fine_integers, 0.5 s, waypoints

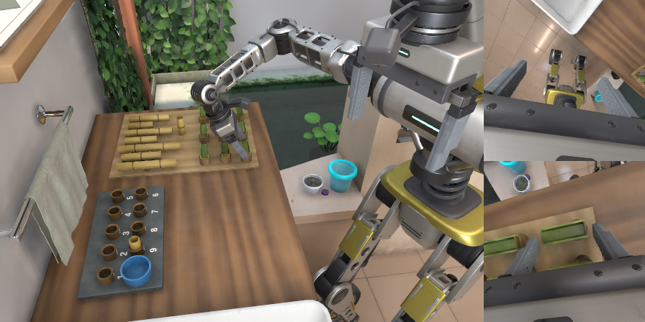R 256 -453 50, -42 21 -88, 45 89 -1, 83. L 389 109 480, 0 0 -100, 0 -100 0, 110. Base. Camera 737 333 748, -40 -66 -64, -85 53 -2
25619,-45284,5005,-6157,-25906,-1458,8253,38869,10935,48026,31412,18,13,11000,0,0,0

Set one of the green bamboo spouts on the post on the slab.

25636,-45284,5032,-6155,-25914,-1467,5353,38863,10938,48028,31412,18,14,11000,-3,-3,-3
